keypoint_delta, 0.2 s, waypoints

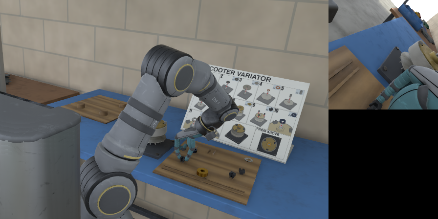R 100 432 808, 0 100 0, -89 0 45, 5, tips 13 26 105, 13 50 106, 5 37 62. Base. Camera 456, 3 32 95, 100 -9 0

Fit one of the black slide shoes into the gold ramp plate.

R500493500495500503503500499t501514496i502487495m500500497 B500500500
